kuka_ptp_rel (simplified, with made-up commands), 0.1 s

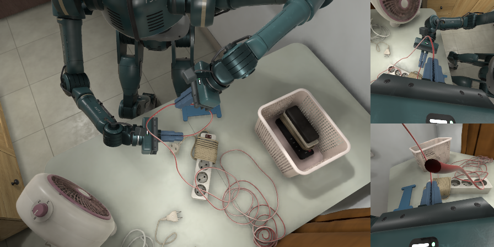R joints 42 4 -46 79 -85 60 -61, 453 164 119, -13 96 -24, 99 13 0, 2. L joints -35 121 47 112 -37 57 -45, 420 169 294, 12 -63 -77, -98 -20 0, 2. Torso joints 287. Camera 746 217 911, -40 -4 -92, -8 100 -1

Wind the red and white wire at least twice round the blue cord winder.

R: PTP_REL {A1 -0.21, A2 2.23, A3 0.31, A4 2.15, A5 -0.42, A6 -0.08, A7 1.84}
R: GRIP(0.4)
L: PTP_REL {A1 2.16, A2 -2.99, A3 -1.66, A4 2.59, A5 -2.10, A6 1.24, A7 0.93}
L: GRIP(40.0)
